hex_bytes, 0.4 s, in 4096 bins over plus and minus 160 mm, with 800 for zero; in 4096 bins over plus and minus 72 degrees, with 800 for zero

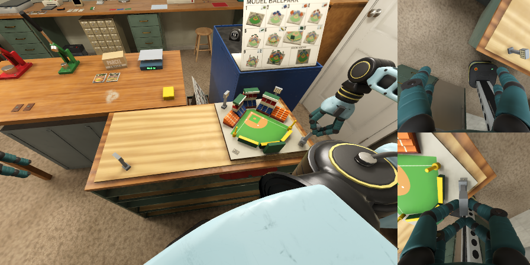R 446 439 346, -13 98 -17, 80 0 -61, 8, tips 19 -12 130, 19 12 131, -19 9 129, -19 -2 128. L -481 335 114, 0 100 0, 85 0 53, 112, tips 19 66 131, 19 -66 131, -19 -66 131, -19 66 131. Base. Head -32 53. Camera 583, 0 80 61, 100 0 0

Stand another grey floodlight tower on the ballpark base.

7FA7FE8077FF8097FFFFF800800800800800800800800800800800800800800800800800800000800800800800800800800800800800800800800800800800800
